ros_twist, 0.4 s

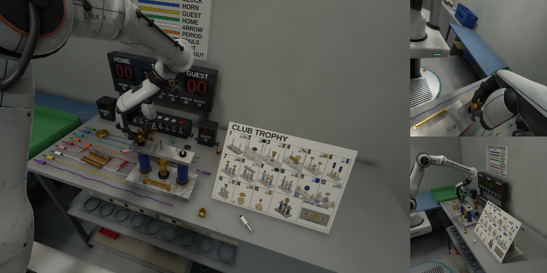R 537 83 215, -1 -1 -100, -49 87 0, 16, tips 21 45 177, 34 81 178, 9 84 178, -15 61 79, -31 60 72. Base. Camera 92 -240 634, 77 16 -62, 26 -96 8

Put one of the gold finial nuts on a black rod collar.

twist: {linear: {x: 0.000, y: 0.000, z: -0.032}, angular: {x: 0.00, y: 0.00, z: 0.00}}
gripper: {position: 0.001}
thumb: {thumb_x: 0.000, thumb_y: 0.000, thumb_z: 0.000}
index: {index_x: 0.000, index_y: 0.000, index_z: 0.000}
middle: {middle_x: 0.000, middle_y: 0.000, middle_z: 0.000}
ring: {ring_x: 0.000, ring_y: 0.000, ring_z: 0.000}
little: {little_x: 0.000, little_y: 0.000, little_z: 0.000}
cmd_vel: {linear: {x: 0.000, y: 0.000}, angular: {z: 0.000}}
